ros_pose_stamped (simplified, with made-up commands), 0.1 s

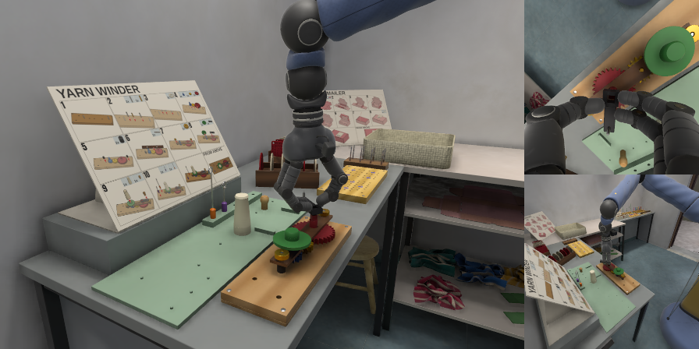R 495 -694 90, -8 -6 -100, 75 66 -9, 17, tips 0 -22 160, 15 18 160, -15 16 160. Base. Camera 320 -13 373, 38 -88 -29, -92 -39 0
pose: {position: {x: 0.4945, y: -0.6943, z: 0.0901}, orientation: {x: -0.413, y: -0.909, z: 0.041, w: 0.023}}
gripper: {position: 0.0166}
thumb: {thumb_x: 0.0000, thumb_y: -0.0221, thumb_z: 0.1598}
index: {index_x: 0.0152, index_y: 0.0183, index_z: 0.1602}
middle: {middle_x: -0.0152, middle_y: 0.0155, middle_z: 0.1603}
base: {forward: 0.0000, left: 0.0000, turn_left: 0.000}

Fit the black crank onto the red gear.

pose: {position: {x: 0.4946, y: -0.6942, z: 0.0886}, orientation: {x: -0.416, y: -0.909, z: 0.030, w: 0.023}}
gripper: {position: 0.0018}
thumb: {thumb_x: 0.0000, thumb_y: -0.0134, thumb_z: 0.1552}
index: {index_x: 0.0152, index_y: 0.0121, index_z: 0.1573}
middle: {middle_x: -0.0152, middle_y: 0.0110, middle_z: 0.1581}
